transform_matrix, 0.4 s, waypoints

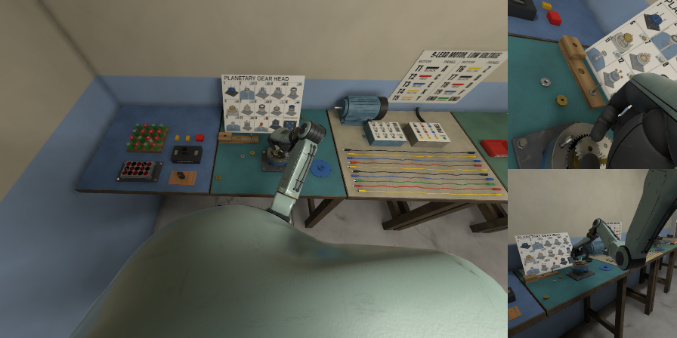R 552 -301 988, 1 -1 -100, 95 31 0, 9, tips 22 36 129, 24 73 131, 8 54 76, -14 52 67. Base. Camera 93 -22 1712, 48 -17 -86, -33 -94 0
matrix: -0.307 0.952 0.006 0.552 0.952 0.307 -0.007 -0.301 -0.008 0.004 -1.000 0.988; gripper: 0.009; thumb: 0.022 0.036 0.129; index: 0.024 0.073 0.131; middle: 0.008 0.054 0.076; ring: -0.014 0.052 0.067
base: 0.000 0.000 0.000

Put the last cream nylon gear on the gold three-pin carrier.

matrix: -0.307 0.952 0.007 0.552 0.952 0.307 -0.007 -0.301 -0.009 0.004 -1.000 0.977; gripper: 0.000; thumb: 0.022 0.044 0.125; index: 0.025 0.064 0.126
